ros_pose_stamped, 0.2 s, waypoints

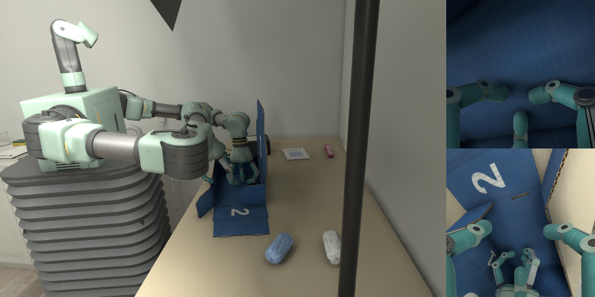R 446 -11 882, 25 17 -95, -59 81 -1, 75, tips 0 -48 147, 34 21 146, -42 24 147. L 523 118 785, 1 -17 -98, -2 98 -17, 29, tips 0 19 132, 21 -12 133, -21 -12 133. Base. Camera 478 -876 1273, -2 95 -32, 100 -1 -9
right_pose: {position: {x: 0.4458, y: -0.0107, z: 0.8820}, orientation: {x: -0.308, y: 0.939, z: 0.043, w: 0.149}}
right_gripper: {position: 0.0745}
right_thumb: {thumb_x: 0.0000, thumb_y: -0.0481, thumb_z: 0.1468}
right_index: {index_x: 0.0338, index_y: 0.0208, index_z: 0.1456}
right_middle: {middle_x: -0.0416, middle_y: 0.0239, middle_z: 0.1467}
left_pose: {position: {x: 0.5230, y: 0.1182, z: 0.7851}, orientation: {x: -0.013, y: 0.996, z: -0.088, w: 0.006}}
left_gripper: {position: 0.0290}
left_thumb: {thumb_x: 0.0000, thumb_y: 0.0194, thumb_z: 0.1320}
left_index: {index_x: 0.0209, index_y: -0.0122, index_z: 0.1329}
left_middle: {middle_x: -0.0207, middle_y: -0.0119, middle_z: 0.1327}
base: {forward: 0.0000, left: 0.0000, turn_left: 0.000}

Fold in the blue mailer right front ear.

right_pose: {position: {x: 0.4258, y: -0.0056, z: 0.8914}, orientation: {x: -0.468, y: 0.866, z: 0.053, w: 0.168}}
right_gripper: {position: 0.0849}
right_thumb: {thumb_x: 0.0000, thumb_y: -0.0482, thumb_z: 0.1465}
right_index: {index_x: 0.0498, index_y: 0.0253, index_z: 0.1466}
right_middle: {middle_x: -0.0420, middle_y: 0.0243, middle_z: 0.1468}
left_pose: {position: {x: 0.5197, y: 0.1160, z: 0.7632}, orientation: {x: -0.010, y: 0.994, z: -0.104, w: -0.002}}
left_gripper: {position: 0.0388}
left_thumb: {thumb_x: 0.0000, thumb_y: 0.0345, thumb_z: 0.1425}
left_index: {index_x: 0.0213, index_y: -0.0120, index_z: 0.1325}
left_middle: {middle_x: -0.0209, middle_y: -0.0121, middle_z: 0.1328}
